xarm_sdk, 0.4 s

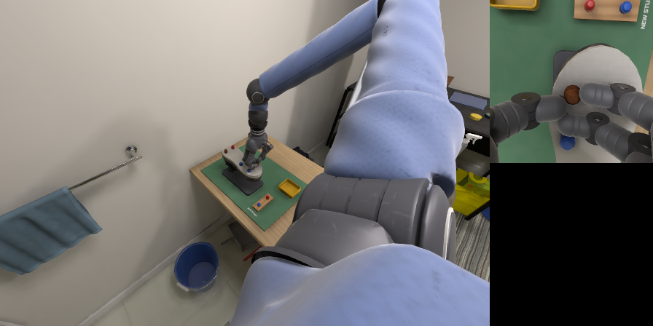R 518 -638 164, 0 0 -100, 14 99 0, 0, tips 0 -16 159, 15 17 161, -15 -2 156. Base. Head -50 44. Camera 107 -72 847, 46 -55 -70, -76 -65 0
arm.set_servo_cartesian([517.8, -637.8, 164.3, -179.9, -0.2, 171.9])
arm.set_gripper_position(3)
arm.move_thumb(0.0, -15.6, 159.3)
arm.move_index(15.2, 16.5, 161.0)
arm.move_middle(-15.2, -1.8, 155.9)
base.move(0.0, 0.0, 0.0)
head.move(-49.7, 43.9)

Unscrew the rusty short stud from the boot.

arm.set_servo_cartesian([516.7, -632.7, 163.6, -180.2, 0.0, 218.3])
arm.set_gripper_position(0)
arm.move_thumb(0.0, -2.6, 151.3)
arm.move_index(15.2, 1.5, 152.9)
arm.move_middle(-15.2, -3.1, 154.9)
base.move(0.2, 0.0, 0.0)
